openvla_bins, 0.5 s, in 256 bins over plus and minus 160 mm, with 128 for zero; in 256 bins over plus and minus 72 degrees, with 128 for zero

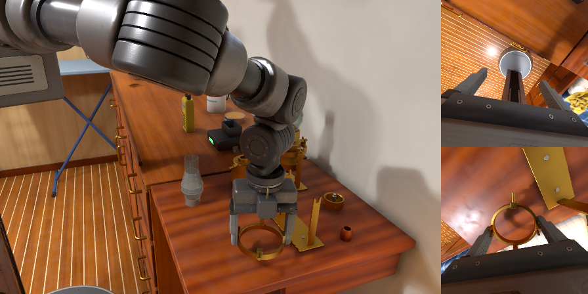R 78 175 668, -1 90 43, 100 -1 4, 92. L -340 -266 1016, -1 90 43, 56 36 -75, 110. Camera 490, 1 -90 -43

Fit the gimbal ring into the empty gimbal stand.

156 48 117 128 103 115 199 128 128 128 128 128 128 255
